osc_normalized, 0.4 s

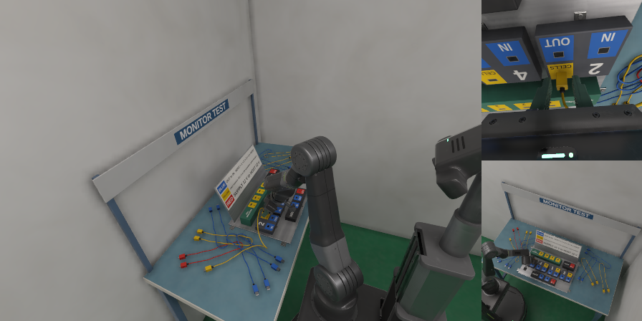R 435 -268 62, 50 -1 -87, 1 100 0, 32. Base. Camera 67 501 920, 44 -73 -52, -89 -45 -13

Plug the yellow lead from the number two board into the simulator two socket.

[-0.140, 0.076, 0.327, 0.239, 0.103, -0.226, 0.37, 0.000, 0.000, 0.000]
